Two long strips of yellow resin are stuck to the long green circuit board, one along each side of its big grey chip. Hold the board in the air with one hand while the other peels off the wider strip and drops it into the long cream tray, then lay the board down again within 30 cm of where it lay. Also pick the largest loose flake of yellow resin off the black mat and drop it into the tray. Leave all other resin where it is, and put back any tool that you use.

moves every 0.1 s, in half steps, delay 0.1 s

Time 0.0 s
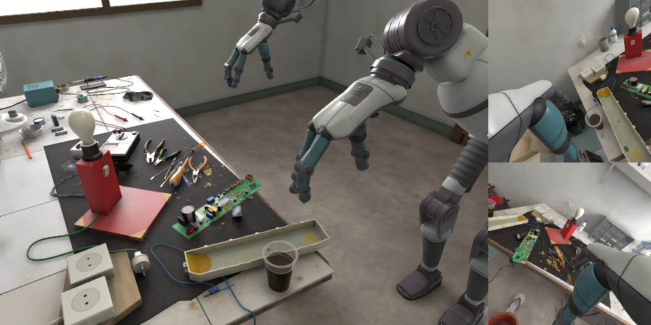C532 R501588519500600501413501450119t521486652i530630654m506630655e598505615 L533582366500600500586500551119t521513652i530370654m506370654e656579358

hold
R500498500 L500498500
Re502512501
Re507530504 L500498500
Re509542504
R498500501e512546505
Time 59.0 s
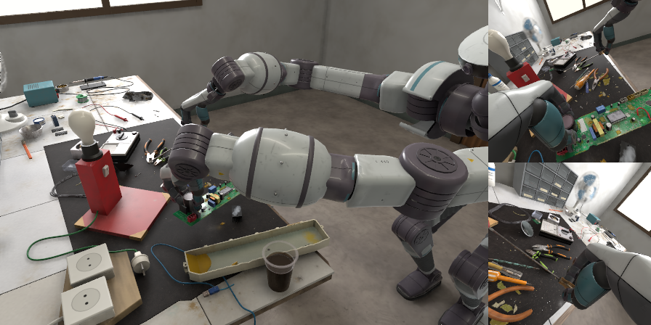C532 R452636514496600502411495546011t522541653i530573654m505572655e555606584 L459636417514598515577499436025t519467653i529421654m505421654e580595378

R500544500 L500532500
R500530498500500500500 L500524500
R502522500 L502516498
R500514498 L502510500
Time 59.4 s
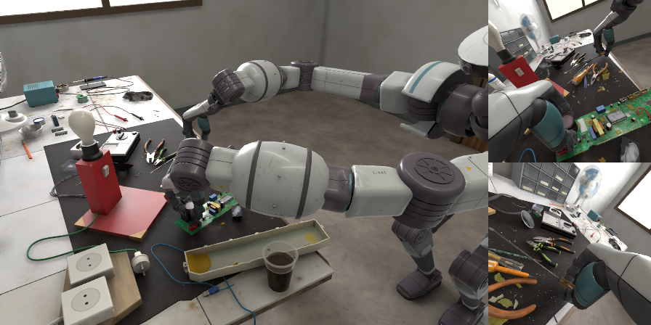C532 R452645515496600502411495546011t522541653i530573654m505572655e556608586 L459642417514598515577499436025t519467653i529421654m505421654e580600377

R500508500 L500506500
L500502502
Rt502520494m501490496
hold
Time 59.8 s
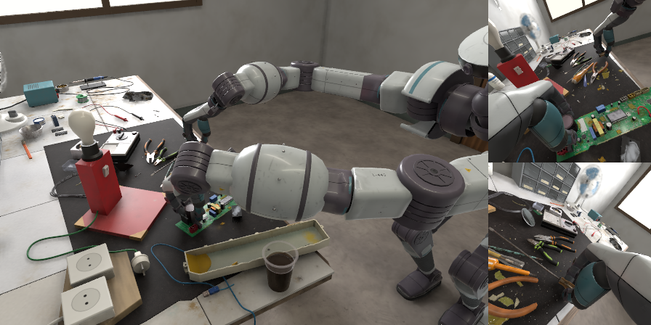C532 R452646515496600502411495546011t522541653i530573654m505572655e556609586 L459644417514598515577499436025t519467653i529421654m505421654e580601377

R500500498t502519494i499489496m501491496 Lt504471491i500519493
Rt500510497i499495498m500496498 L500500500t502485496i500509497m501505498
R500500500t499500500i501500500m499500500 Lt500501500i499500500m500501500
Ri501501500m500501500 Li500499500m500499500
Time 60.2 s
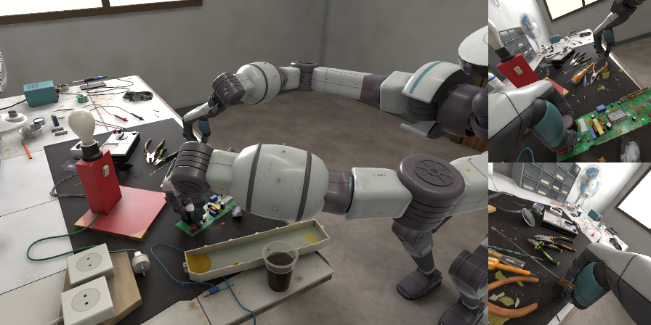C532 R452646514496600502411495546012t522540653i530574654m505571655e556609586 L459644417514598515577499436026t519467653i529421654m506421654e580601377

R500500500500502500500t500499500m500501500
Ri500501500m500501500 Lt500499500i500499500m500498500
R500500500500500500500t500499500i500501500m500502500 Lt500501500i500499500m500498500
Rt500496500i499506500m500506500 Lt501505500i500494500m500494500
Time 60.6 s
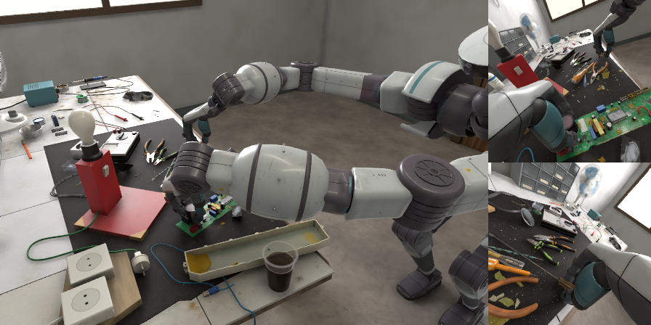C532 R452646514496600502412495547016t522538654i531576654m505573655e556609585 L459644417514598515577499436030t519469653i529419654m505419655e580601377

Rt500492499i499509500m500511499 Lt502508500i500490500m500491500
Rt500490499i499511500m500512499 Lt503512500i500488500m500489500
Rt500494500i500507500 Lt503514500i501490500m500490500
Ri500503500 Lt502509500
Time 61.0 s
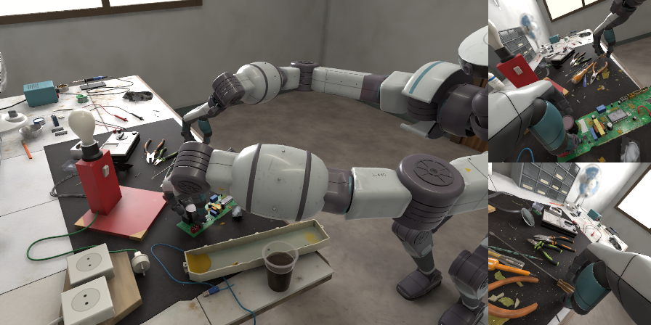C532 R452646515496600502412495546035t521530653i530586654m505585654e556609586 L459644417514598515577499436050t521478653i529408654m505408655e580601377

Lt501503500
Lt500497500
hold
Lt499497500
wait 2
R500482500m501500500 L498474496
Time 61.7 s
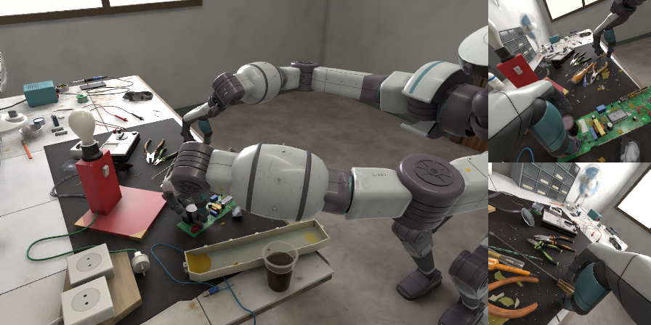C532 R452646515496600502412495546038t521529653i530587654m505587654e556609586 L459644417514598515577499436057t521481653i530404654m505404655e580601377

R500464500 L499446490
R502444500 L505416486
R502436500e493484493 L514402485e509444487
R500442500 L526398483e520440458
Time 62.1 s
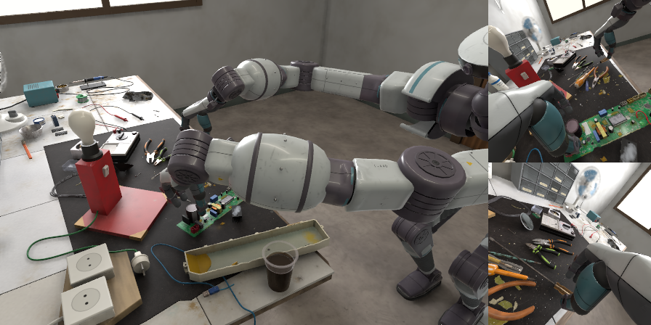C532 R452640515496600502412495546038t521529653i530587654m506587654e555608585 L459634415514598515577499436056t521481653i530404654m505404655e580596378

R500454500 L536410482498498500500e529442439
R500474500 L528446487e521462456
L510480497
hold
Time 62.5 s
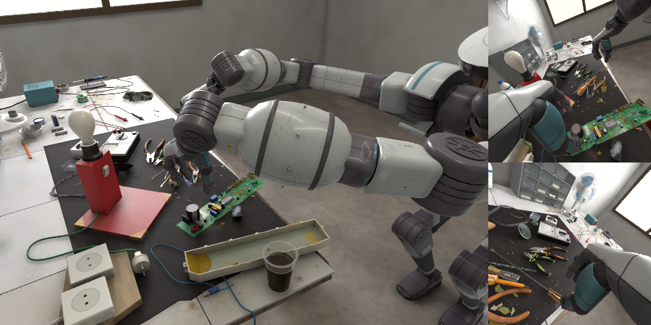C532 R452629514496600502412495547038t521529653i530587654m506587654e554605584 L465615412513598514577499437056t521481653i530404654m505404655e584584369

R496506500
hold
L502496500
R502498502 L502496502
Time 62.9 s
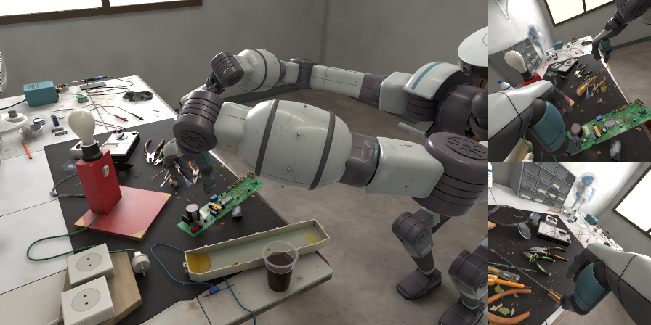C532 R452630514496600502412495546038t521529653i530587654m506587654e554605584 L465616412514598515577499437056t521481653i530404654m505404655e584584369

R502498502 L500498500
hold
hold
hold
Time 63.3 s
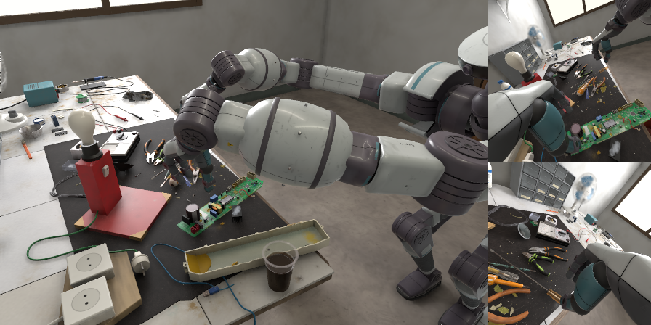C532 R452630515496600502412495546038t521529653i530587654m506587654e554605584 L465615412514598515577499437056t521481653i530404654m505404655e584584369

hold
Rt500499500i500502501m500499500
Rt500490502i498513503m500490495
Rt500475502i496527502m501477475
Rt500468500i493531499m502470452
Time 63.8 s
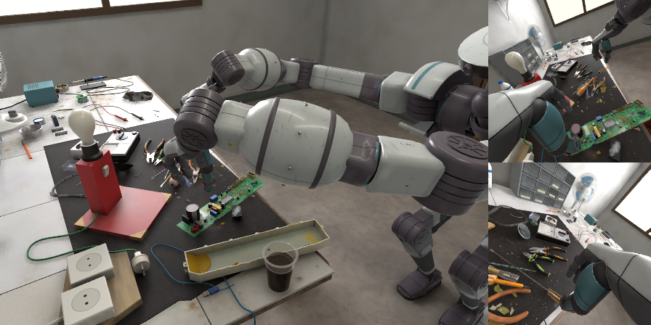C532 R452630515496600502412495546045t521523655i529596657m506580651e554605584 L465615412513598515577499437056t521481653i530404654m505404655e584584369

Rt501469497i494528496m502480450
Rt500480496m501494471
Rm501498489
Rm500499494
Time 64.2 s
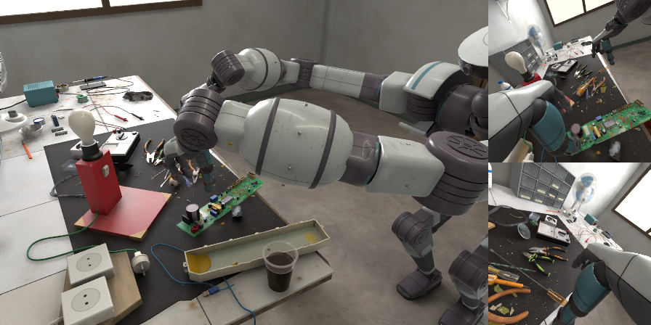C532 R452630515496600502412495546083t522488652i522628653m508555598e554605584 L465615412513598515577499437056t521481653i530404654m505404655e584584369

hold
R500500498500498500500t500507502i499492502 L504496496
R501502492500492500500t500511502i499489502 L529478475500494502500
R504502482500482500500t500513501i499487501 L554460447498488502500
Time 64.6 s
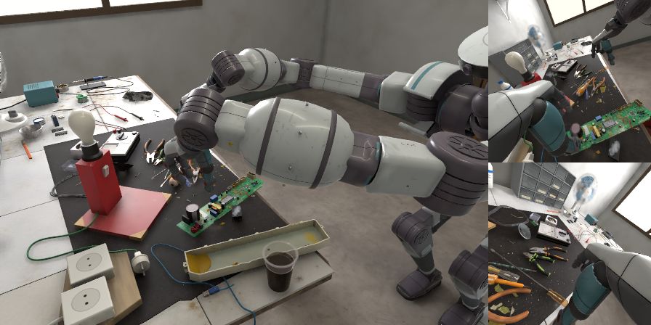C532 R452630514496600502411495545079t521490653i522625654m508554593e554605584 L466615412513598514578499437056t521481653i530404654m505404655e584584368

R509500473500472500500t500512500i500489500 L570458425496486502500e569470380
R509500469500466500500t500510500i500490500 L572466423496484502500e574472387
R507504469500464500500t500510500i500490499 L571478421494482501500e579478394
R508504465500464498500t500509499i500489493 L569486417496482502500e580478404
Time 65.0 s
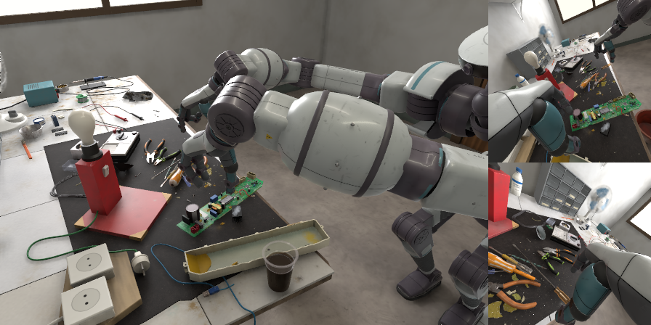C532 R453630509496600502404495526057t521505653i521609655m508554593e556605585 L480607397510599512584498446056t521481653i530404654m505404655e598579345

R510504465500462498500t501510493i502489488 L569486415496482502500
R509500467498462500500t502510486i503491484 L571484417496482502500
R509502469498464500500t502510482i503491487 L571486419494482501500e580484430
R507504469500464498500i501497493 L569486419494482501500e583480436
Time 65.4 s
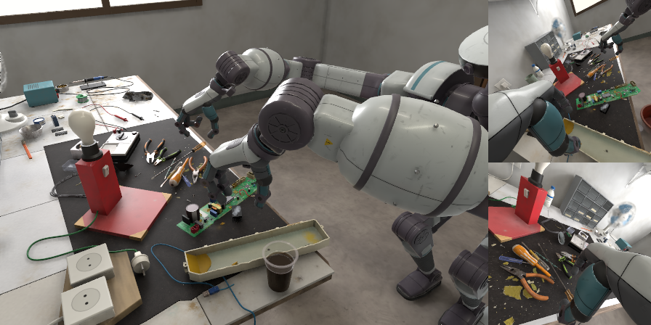C532 R455631502496600501400496499035t523519644i524594640m508554593e557605587 L495604379506599510591499458056t521481653i530404654m505404655e615575326

R507506467500464498500t501507493i501497498 L569486419494482499500e582480444
R507502467498464500500i500497500 L569484419494482501500e584482448
R507502469498464500500t500503499 L569484419494482501500e585484453
R507504469500464498500 L569486419494482501500e577508454
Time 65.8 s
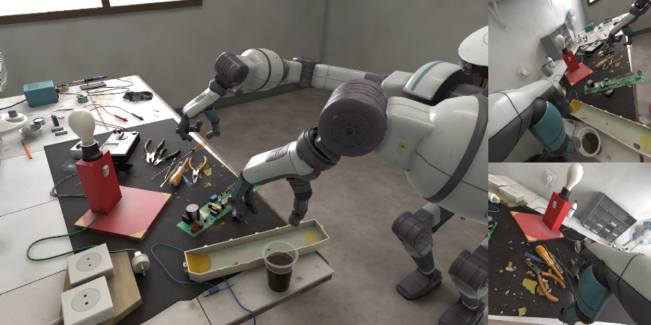C532 R457632494497600500404497472025t524527634i525589636m508554593e557605587 L509601362503600506596499471056t521481653i530404654m505404655e633571313

R507506467500464498500t500501500 L567486418494482501500e569524457
R508504465498464498500i500498499 L565488420494482499500e572514463
R507504467498462500500t501503499i501496498m500500497 L558488430496484500500e565508471
R507506469500464500500t500500499i500499500m501500500 L548488445496488502500e549522475
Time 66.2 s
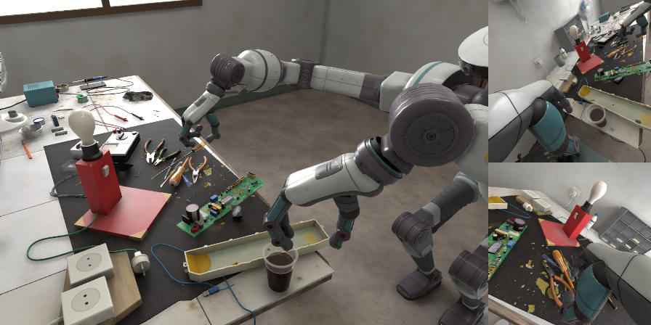C532 R459633487498600500415498448022t524528633i525587635m508554593e555606585 L523598345501600502599499484056t521481653i530404654m505404655e650573304

R507512473500470498500t500501500i500501501m500500501 L534494459496490500500e532520483
R504520476500476498500t500500501 L523496470e521510490
R501526488500486498500 L512498485498498498500
R501528494498494500500i500501500
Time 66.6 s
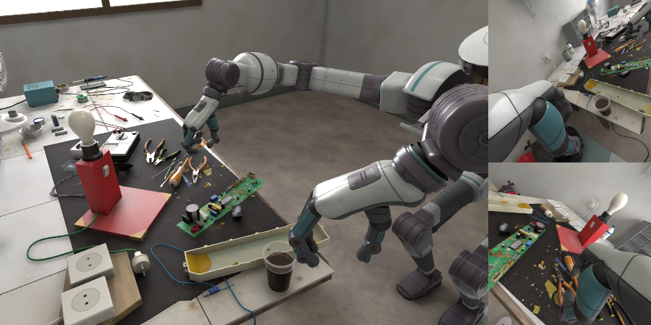C532 R460635482499600500428499431021t525529633i525587635m508554593e553607583 L530597337500600500600500490056t521481653i530404654m505404655e658577300

R500520498
R500508500500500500500
hold
L500500500
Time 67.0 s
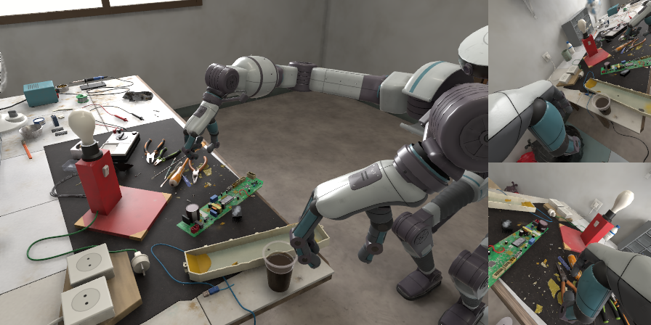C532 R460639481499600500429499430022t524529634i525588635m508554593e553608583 L530597337501600500600499490056t521481653i530404654m505404655e659577300

hold
hold
L500502500
R500502498 L498504498
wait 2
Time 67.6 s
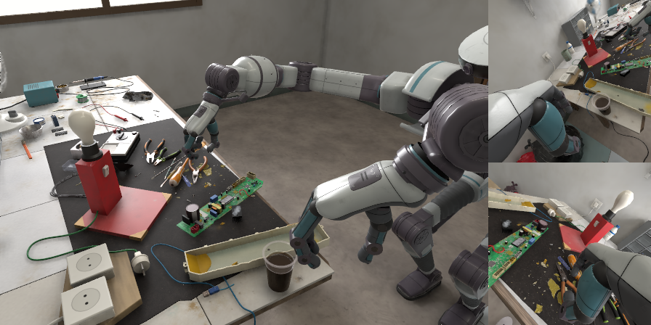C532 R460639481499600500429499430022t524529634i525588635m508554593e553608583 L530597336501600500600499490056t521481653i530404654m505404655e658577300

hold
R504506496500504500500
R509514491500508500500
R513520487500512500500
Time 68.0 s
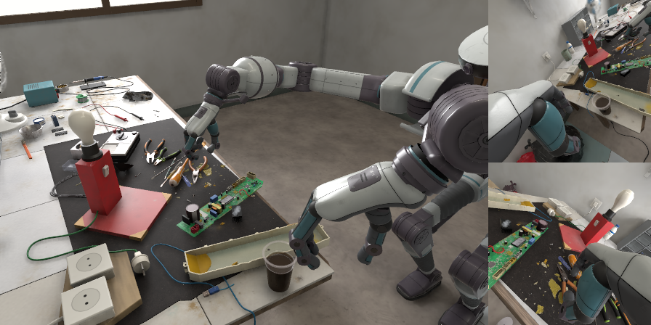C532 R460640481499600500427499431022t524529634i525588635m508554593e553608583 L530597336501600500600499490056t521481653i530404654m505404655e658577300

R515522488500516500500
R517526488500516500500
R515528490500514500500
R511530491500510500500
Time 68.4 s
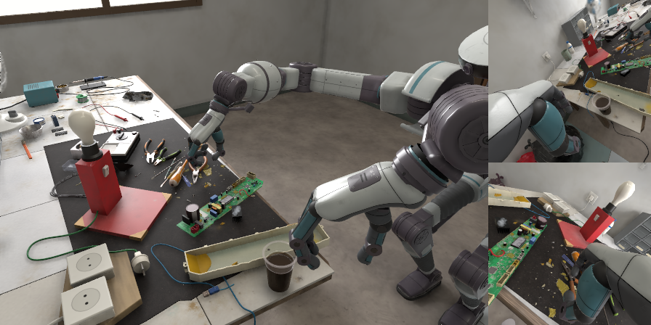C532 R464645478499600500420499440022t524529634i525588635m508554593e554609584 L530597336501600500600499490056t521481653i530404654m505404655e658577300

R507530493500508500500
R504528496
R502522500
R500518502
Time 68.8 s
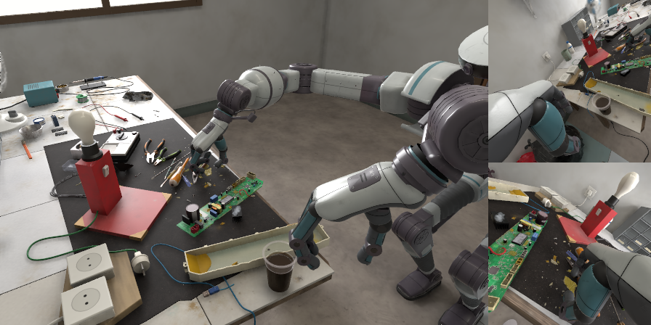C532 R465651477499600500417499444022t524529634i525588635m508554593e554610584 L530597336501600500600499490056t521481653i530404654m505404655e658577300

R500514500
hold
hold
hold
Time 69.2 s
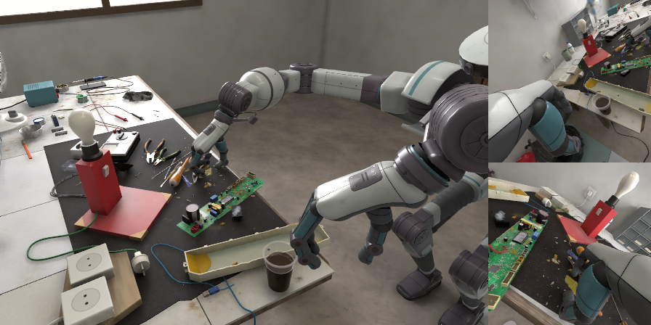C532 R465652477498600499417498444021t524529634i525587635m508554593e555611584 L530597336501600500600499490056t521481653i530404654m505404655e658577300

hold
Rt500501500
Rt500504500i500497501
Rt499505500i500496501
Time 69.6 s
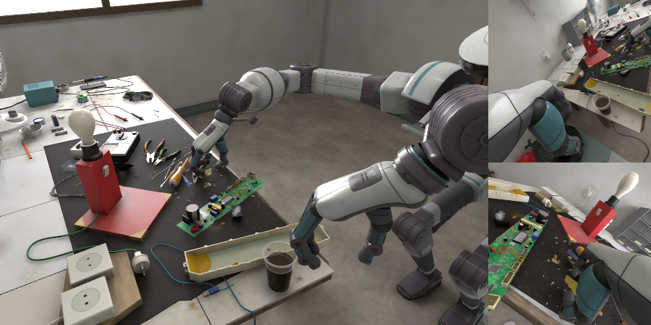C532 R465652477497600499417497444021t524530634i525587634m508554593e555611585 L530597336501600500600499490056t521481653i530404654m505404655e658577300

Ri500496501
Ri501496500
Ri500495500
Rt500502500
